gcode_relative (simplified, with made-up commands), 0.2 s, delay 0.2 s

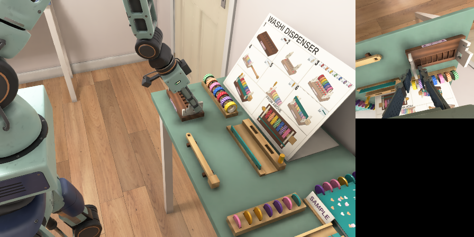R 517 179 63, 49 0 -87, 1 100 0, 24. Base. Camera 212 -503 672, 25 70 -67, 94 -34 0

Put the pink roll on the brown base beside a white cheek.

G91 G1 X4.7 Y3.2 Z11.1 A2.5 B1.3 C-6.7 S54.4
